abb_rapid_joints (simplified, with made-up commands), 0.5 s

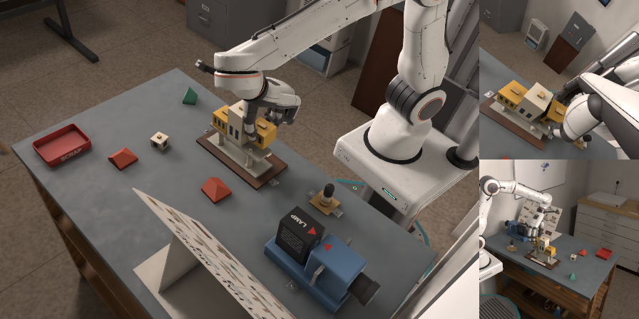R joints 14 15 100 -59 125 113, 434 -171 153, -2 0 -100, -98 -19 2, 47, tips 21 32 176, 34 100 178, 9 100 178, -15 61 79, -31 60 72. Torso joints 429. Camera 964 373 849, -44 -52 -73, -80 60 6
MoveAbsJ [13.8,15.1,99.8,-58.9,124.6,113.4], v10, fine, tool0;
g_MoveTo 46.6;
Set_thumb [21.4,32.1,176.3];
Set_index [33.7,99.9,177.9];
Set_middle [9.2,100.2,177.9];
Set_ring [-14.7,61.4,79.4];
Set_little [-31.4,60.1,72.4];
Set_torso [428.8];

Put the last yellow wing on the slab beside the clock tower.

MoveAbsJ [14.6,17.3,99.6,-54.9,121.1,118.5], v50, fine, tool0;
g_MoveTo 32.2;
Set_thumb [22.5,49.9,172.6];
Set_index [32.5,90.3,176.1];
Set_middle [8.9,90.4,175.1];
Set_ring [-15.1,61.9,79.0];
Set_little [-30.8,60.0,72.5];
